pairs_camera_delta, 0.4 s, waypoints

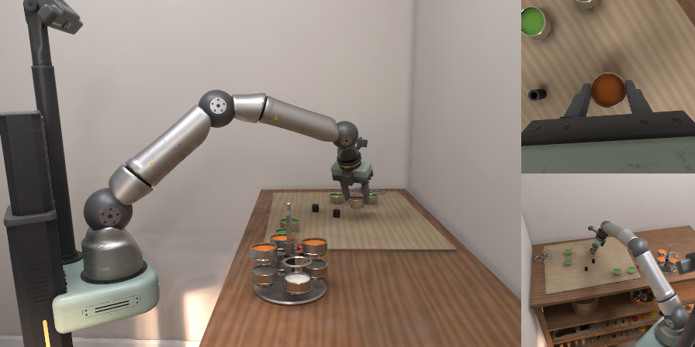R 296 73 1296, 27 81 51, 81 9 -58, 52. Base. Camera 406, -3 -98 -19

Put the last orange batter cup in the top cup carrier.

position x=-55 y=-6 z=-151 rotation rx=+0.0 ry=-0.1 rz=+0.1 grip=-9 | base forward=+0 left=+0 turn_left=+0.0
